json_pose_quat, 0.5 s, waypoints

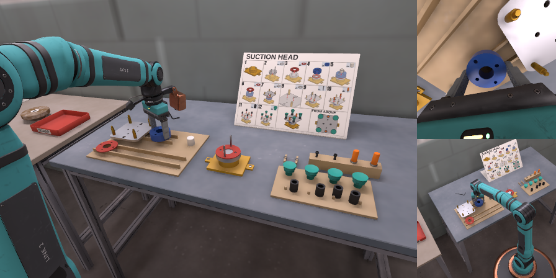R 617 218 865, 0 0 -100, 23 97 0, 79. Camera 60 -453 1315, 68 53 -51, 58 -81 -8
{"arm": {"position": [0.617, 0.218, 0.865], "rotation": [0.001, 0.117, 0.993, -0.002], "gripper": 0.079}}

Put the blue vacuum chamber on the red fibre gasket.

{"arm": {"position": [0.617, 0.203, 0.910], "rotation": [0.000, 0.117, 0.993, -0.002], "gripper": 0.069}}
